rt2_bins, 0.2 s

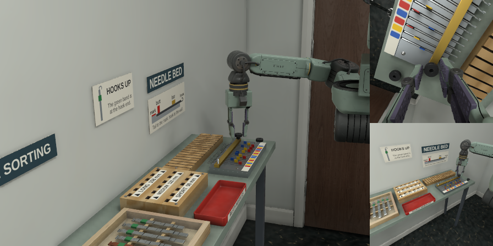R 607 -195 59, 0 0 -100, 90 44 0, 31. Base. Camera 220 1232 523, 37 -89 -28, -93 -37 -3

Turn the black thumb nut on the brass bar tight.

0 128 128 128 128 128 216 189 128 128 128
